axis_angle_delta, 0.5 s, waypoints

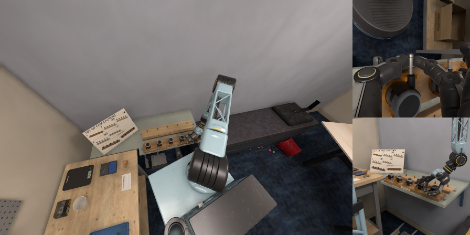R 408 -248 922, -27 57 -78, 26 82 51, 6, tips 0 -16 176, 30 94 177, 0 13 178, -30 94 176. Base. Camera 6 168 2049, 54 -28 -79, -47 -89 0

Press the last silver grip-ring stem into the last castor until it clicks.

position: 1.0 -0.3 0.0; gripper: 0.0; thumb: 0.0 0.5 -0.1; index: 0.0 0.0 0.0; middle: 0.0 -0.8 -0.3; ring: 0.0 0.0 0.0
base: 0.0 0.0 0.0
